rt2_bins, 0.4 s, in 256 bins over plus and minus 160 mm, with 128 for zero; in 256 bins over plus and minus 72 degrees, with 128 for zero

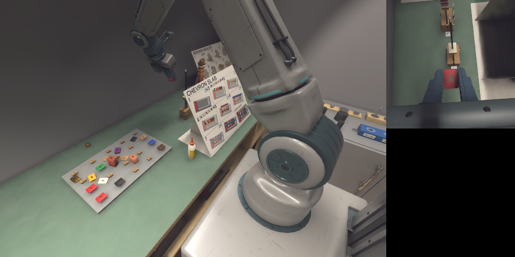R 603 -244 261, 0 -53 -85, -100 0 0, 22. Base. Camera 82 300 562, 46 -63 -62, -80 -60 1

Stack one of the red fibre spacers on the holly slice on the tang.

0 125 84 151 128 128 127 227 128 128 128
